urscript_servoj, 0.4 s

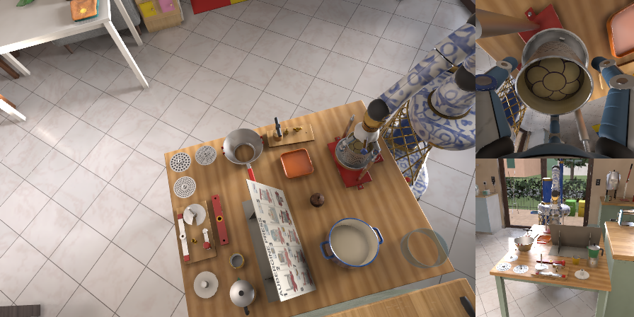R joints 32 25 -1 114 0 41 72, 407 -223 177, -1 0 -100, -24 -97 1, 126, tips 0 -71 146, 61 35 147, -61 35 147. Torso joints 563. Base. Camera 1073 -229 1264, -30 -32 -90, -56 82 -11
servoj([0.5512, 0.4443, -0.0156, 1.9905, -0.0074, 0.7168, 1.2505])
rq_move(30)
set_thumb([0.000, -0.071, 0.146])
set_index([0.061, 0.035, 0.147])
set_middle([-0.061, 0.035, 0.147])
set_torso([0.563])
set_base([0.000, 0.000, 0.0000])

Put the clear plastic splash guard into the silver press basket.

servoj([0.5439, 0.3323, -0.0205, 1.9661, -0.0052, 0.8317, 1.2417])
rq_move(0)
set_thumb([0.000, -0.083, 0.146])
set_index([0.072, 0.041, 0.146])
set_middle([-0.072, 0.042, 0.146])
